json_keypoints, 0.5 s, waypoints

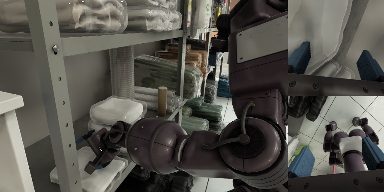R 453 68 314, 0 0 -100, 0 -100 0, 94. L 305 695 73, 56 58 -59, 40 43 81, 93. Camera -293 700 474, 89 -30 -33, -32 -95 -1
{"right": {"points": [453.9, 68.0, 434.2, 453.4, 125.1, 314.3, 453.4, 11.1, 314.2]}, "left": {"points": [237.8, 624.6, 143.4, 327.2, 719.2, 118.3, 282.4, 670.2, 27.2]}}

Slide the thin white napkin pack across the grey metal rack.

{"right": {"points": [454.2, 68.2, 434.2, 453.8, 125.3, 314.3, 453.7, 11.3, 314.2]}, "left": {"points": [206.8, 594.7, 141.4, 297.3, 688.8, 116.8, 251.4, 639.7, 24.7]}}
